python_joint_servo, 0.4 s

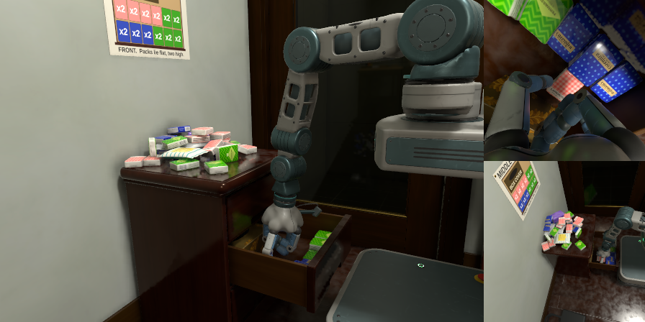R joints -88 103 84 90 -2 0 -102, 417 83 319, 12 1 -99, 5 100 1, 64, tips 0 -41 158, -23 0 97, 0 42 158, 15 0 129. Torso joints 355. Base. Camera 45 853 793, 52 -83 -23, -85 -52 -4
arm.servo_j([-1.538, 1.806, 1.462, 1.571, -0.039, -0.005, -1.782])
arm.gripper.move(0.064)
arm.move_thumb(0.000, -0.041, 0.158)
arm.move_index(-0.023, 0.000, 0.097)
arm.move_middle(0.000, 0.042, 0.158)
arm.move_ring(0.015, 0.000, 0.129)
torso.move(0.355)
base.move(0.000, 0.000, 0.000)

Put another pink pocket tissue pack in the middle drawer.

arm.servo_j([-1.627, 1.896, 1.088, 1.867, -0.038, 0.084, -1.611])
arm.gripper.move(0.062)
arm.move_index(-0.024, 0.000, 0.098)
arm.move_middle(0.000, 0.041, 0.158)
arm.move_ring(0.017, 0.000, 0.127)
torso.move(0.352)
